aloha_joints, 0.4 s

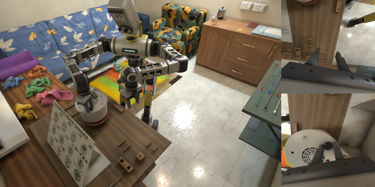R joints 92 25 -85 71 -91 95 141, 544 -135 218, 1 1 -100, 100 -10 1, 30. L joints 102 30 -94 88 -80 92 113, 480 120 245, 0 0 -100, -82 58 0, 51. Torso joints 394. Base. Camera 1123 347 927, -72 -20 -67, -24 97 -3
[1.777, 0.524, -1.649, 1.542, -1.390, 1.605, 1.972, 0.46, 1.598, 0.434, -1.480, 1.234, -1.580, 1.657, 2.469, 0.28, 0.394, 0.000, 0.000, 0.000]

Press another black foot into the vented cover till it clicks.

[1.777, 0.523, -1.649, 1.542, -1.391, 1.604, 1.972, 0.46, 1.633, 0.458, -1.463, 1.267, -1.556, 1.698, 2.481, 0.30, 0.394, 0.000, 0.000, 0.000]
